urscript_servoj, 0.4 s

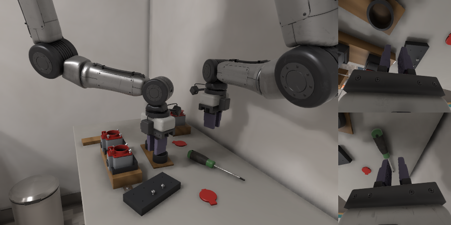R joints -2 27 -35 106 21 -88 -27, 320 -201 134, 0 0 -100, 90 -43 0, 19. L joints 16 8 -88 90 16 -83 59, 175 -63 83, 0 0 -100, -45 -89 0, 19. Torso joints 629. Base. Camera -353 -271 372, 91 30 -30, 33 -94 4
servoj([-0.0266, 0.4752, -0.6058, 1.8469, 0.3673, -1.5415, -0.4713]) # right
rq_move(205) # right
servoj([0.2714, 0.1386, -1.5294, 1.5696, 0.2830, -1.4474, 1.0260]) # left
rq_move(202) # left
set_torso([0.629])
set_base([0.000, 0.000, 0.0000])

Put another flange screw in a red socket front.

servoj([-0.0266, 0.4736, -0.6063, 1.8495, 0.3644, -1.5434, -0.4682]) # right
servoj([0.0483, -0.0030, -1.4506, 1.4049, 0.0446, -1.4159, 1.5177]) # left
set_base([0.000, 0.000, 0.0001])
